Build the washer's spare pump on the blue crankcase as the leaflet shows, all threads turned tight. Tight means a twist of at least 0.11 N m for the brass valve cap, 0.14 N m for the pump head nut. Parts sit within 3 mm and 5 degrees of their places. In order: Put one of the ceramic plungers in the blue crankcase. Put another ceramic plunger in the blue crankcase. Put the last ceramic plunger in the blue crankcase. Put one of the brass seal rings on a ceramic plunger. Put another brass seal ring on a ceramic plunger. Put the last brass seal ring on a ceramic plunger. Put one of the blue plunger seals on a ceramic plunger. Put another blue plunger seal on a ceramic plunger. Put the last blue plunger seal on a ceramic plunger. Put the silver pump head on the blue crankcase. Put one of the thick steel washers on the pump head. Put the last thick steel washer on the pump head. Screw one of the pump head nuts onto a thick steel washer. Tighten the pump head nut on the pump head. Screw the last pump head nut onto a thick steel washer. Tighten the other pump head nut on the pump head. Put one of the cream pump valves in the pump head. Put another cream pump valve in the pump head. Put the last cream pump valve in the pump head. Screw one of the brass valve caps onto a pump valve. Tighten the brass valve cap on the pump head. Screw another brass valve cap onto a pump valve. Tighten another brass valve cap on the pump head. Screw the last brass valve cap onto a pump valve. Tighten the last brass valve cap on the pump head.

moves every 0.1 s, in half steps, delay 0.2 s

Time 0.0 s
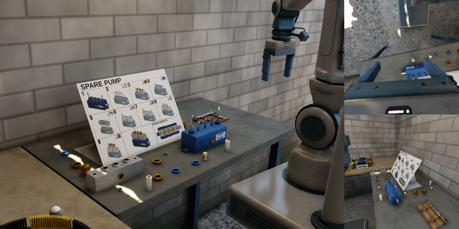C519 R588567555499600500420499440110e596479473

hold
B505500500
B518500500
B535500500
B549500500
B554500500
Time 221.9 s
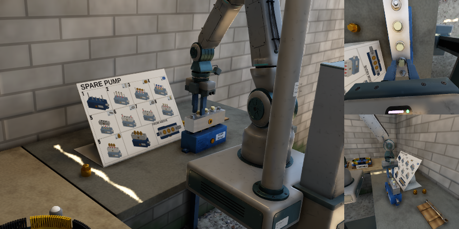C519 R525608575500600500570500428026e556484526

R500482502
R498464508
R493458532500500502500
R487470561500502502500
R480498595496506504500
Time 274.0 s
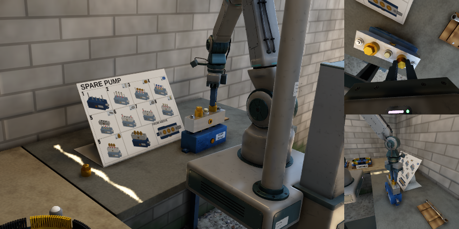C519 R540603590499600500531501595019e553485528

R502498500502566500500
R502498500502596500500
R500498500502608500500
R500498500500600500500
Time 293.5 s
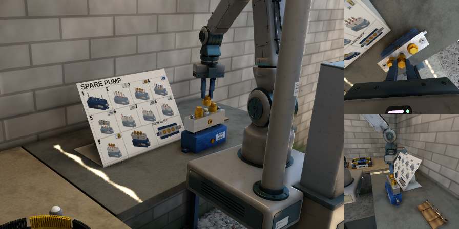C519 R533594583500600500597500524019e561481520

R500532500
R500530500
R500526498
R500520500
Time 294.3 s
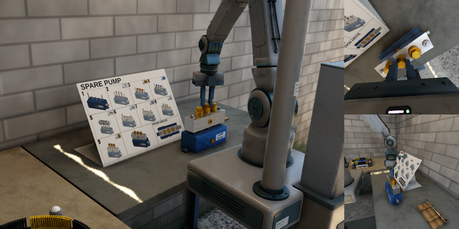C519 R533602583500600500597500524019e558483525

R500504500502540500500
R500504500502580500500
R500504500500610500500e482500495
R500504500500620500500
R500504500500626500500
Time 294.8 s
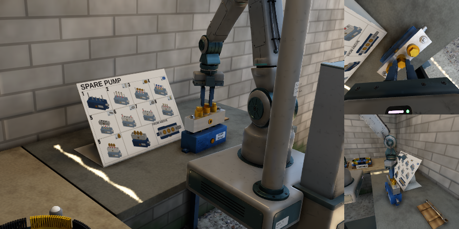C519 R533602583500600500600500499019e558483525

R500502500500628500500
R498502500500628500500
R498502500502626500500
R498502500502626500500
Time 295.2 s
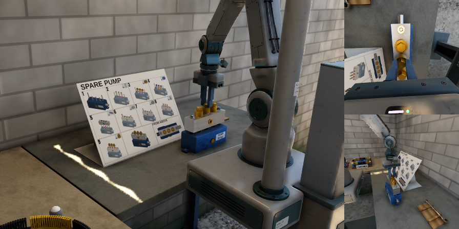C519 R533602583500600500566500425019e555483524

R498502500502626500500
R498502500500628500500
R498502500502622500500
R498502500502596500500
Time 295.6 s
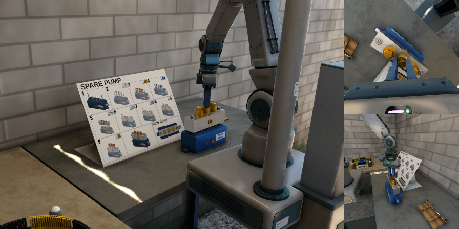C519 R533602583500600500487500401019e553483523

R498502500502566500500
R498502500500548500500
R498502500500542500500
R498502500502542500500
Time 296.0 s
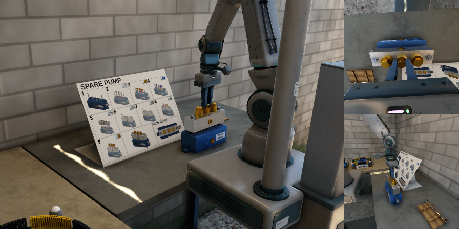C519 R533603583500600500428500431019e551483522

R498502500502548500500
R498502500502574500500
R498502500500604502500
R498502500502622502500e476504491
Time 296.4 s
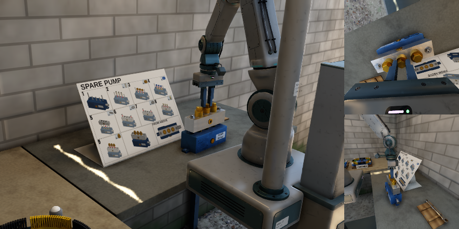C519 R533603582500600500411500455019e550483522

R498502500502626500500
R498502500502626500500
R498500500502626500500
R498500502502626502500
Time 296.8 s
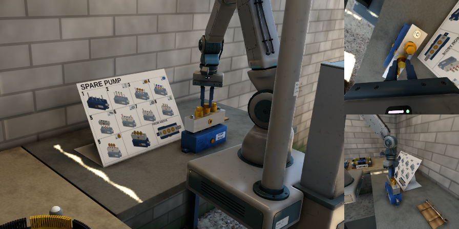C519 R533603582500600500404500529019e546484520

R498500502502626502500
R498500502502626502500
R498500502502626500500
R498500502502626500500
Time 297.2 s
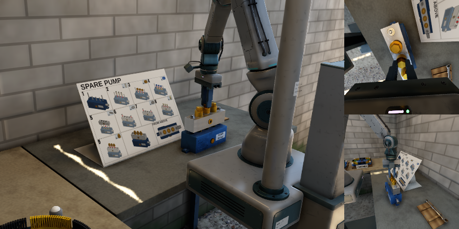C519 R533603583500600499460501592019e541485519

R498500502504626500500
R498500500504626500500e445522481
R498498500504624500500
R498498500502612500500
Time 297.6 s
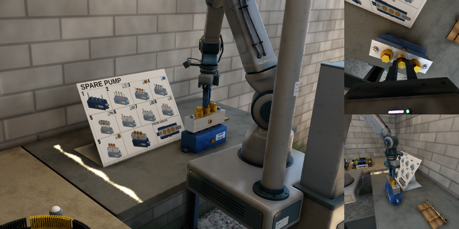C519 R533603583500600499544501590019e533488516

R498498500502594500500
R498498500502558500500
R498498500502524500500
hold
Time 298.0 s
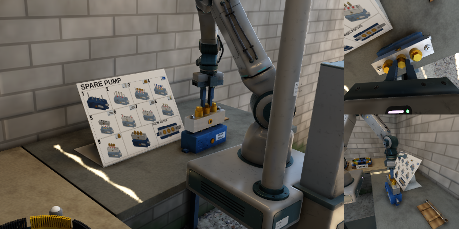C519 R533603583500600499594500534019e522493513

hold
R500500500500500500500
hold
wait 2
R500500500500500500500
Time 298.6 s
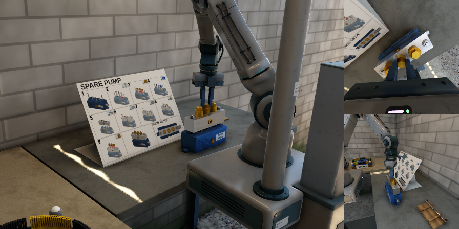C519 R533603583500600500597500523019e520494512

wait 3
R500500500500500500510
R500500500500500500509
hold
hold
R500500500500490500500
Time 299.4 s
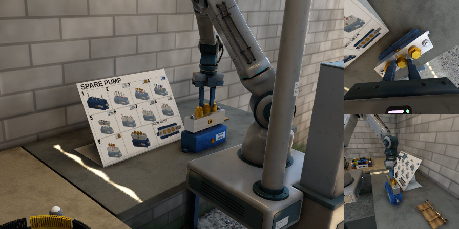C519 R533603583500600500597500523028e520494512

R500500500500456500500
R498498500500418500500
R500498500500392500500
R500498500498380500500
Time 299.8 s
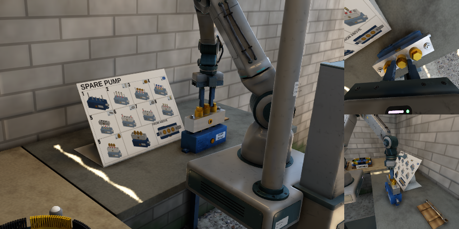C519 R533603583500600500592500540028e522493513

R500500500498376498500
R500500500500374500500
R500500500500376500500
R502498500498376500500
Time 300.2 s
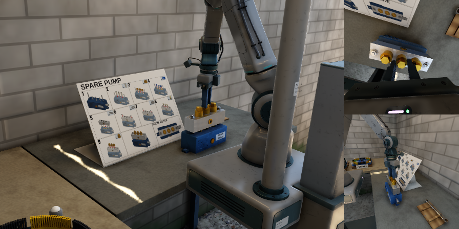C519 R533603583500600500533500594028e533488516

R500500500498376498500
R500500500498374498500
R500500498500374500500
R500500500498374500500
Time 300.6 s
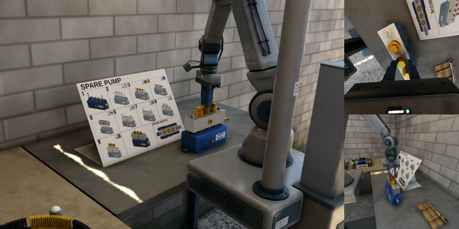C519 R533603583500600500450500586028e541485519

R500500500498376500500
R500500500498376500500
R500500500500376500500
R502500500500374500500e510498504
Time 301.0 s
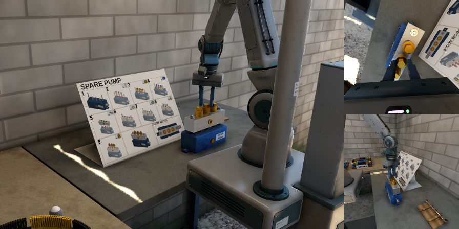C519 R533603583500600500402500518028e547484521

R500500500500374500500
R500502500498374498500
R500500500500374498500
R500500500500374500500
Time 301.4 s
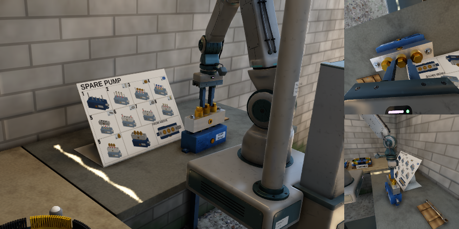C519 R533603583500600500423500437028e550483522

R500500500498376500500
R500500500498376500500
R500500500500374500500
R500500500500374500500
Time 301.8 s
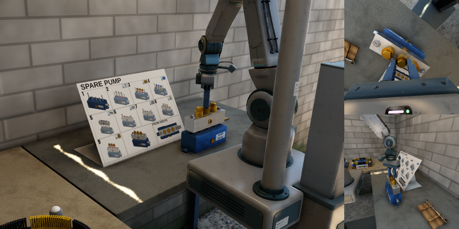C519 R533603583500600500497500400028e553483523

R500500500500374500500
R500500500498374500500
R500500500500374500500
R502500500500378500500
